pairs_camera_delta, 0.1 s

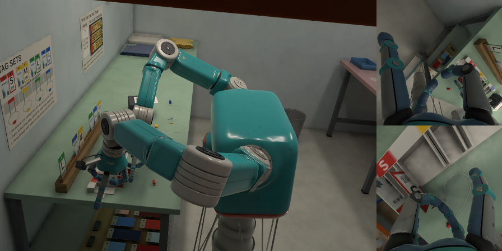R -208 154 1282, -24 86 45, 97 16 20, 0, tips 0 -6 112, 75 0 122, 0 6 111, -75 0 122. L -226 157 964, -28 75 60, -95 -28 -9, 13, tips 0 13 111, 95 0 110, 0 -13 111, -96 0 108. Base. Camera 788, 8 -88 -46

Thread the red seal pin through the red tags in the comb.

R: position x=-4 y=+12 z=+3 rotation rx=+0.3 ry=+0.1 rz=+0.0 thumb thumb_x=+0 thumb_y=+5 thumb_z=-4 index index_x=+0 index_y=+0 index_z=+0 middle middle_x=+0 middle_y=-9 middle_z=-7 ring ring_x=+0 ring_y=+0 ring_z=+0 | L: position x=+0 y=+0 z=+0 grip=+1 thumb thumb_x=+0 thumb_y=+0 thumb_z=+0 index index_x=+2 index_y=+0 index_z=-1 middle middle_x=+0 middle_y=-1 middle_z=+0 ring ring_x=+0 ring_y=+0 ring_z=+0 | base forward=+0 left=+0 turn_left=+0.0
